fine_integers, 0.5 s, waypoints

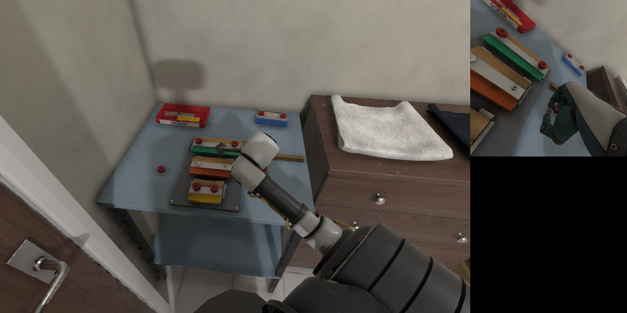R 411 -422 41, 0 0 -100, 70 -71 0, 7, tips 18 31 107, 18 60 108, 7 45 63, -10 42 56, -22 42 51. Base. Head -39 44. Camera 68 -57 611, 53 -45 -72, -63 -77 2
41056,-42219,4123,29068,11905,22,666,1790,3111,10713,1800,6014,10818,667,4540,6275,-1012,4220,5616,-2197,4199,5071,0,0,0,-6883,7714

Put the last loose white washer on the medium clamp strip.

46697,-37349,6252,29082,11919,-3,0,1770,3572,10438,1906,5401,10490,670,4554,6252,-1056,4182,5674,-2164,4214,5042,-4,8,-5,-6862,7719
